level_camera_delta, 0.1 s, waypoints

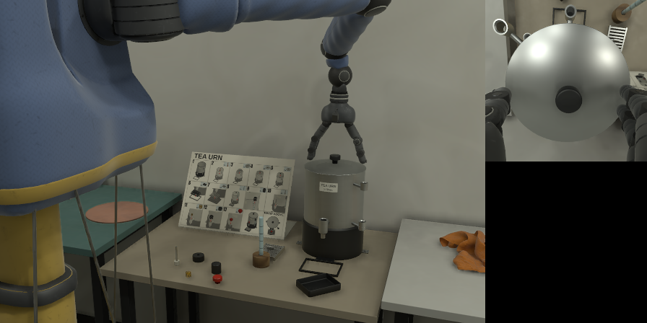R 308 445 1760, -2 100 -1, -94 -1 35, 150, tips 0 -88 178, 15 84 180, -15 85 180. Base. Camera 779, 0 26 97, 100 1 0

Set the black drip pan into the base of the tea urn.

R500488500500500500494t500506498i500496497m500495497 B500500500
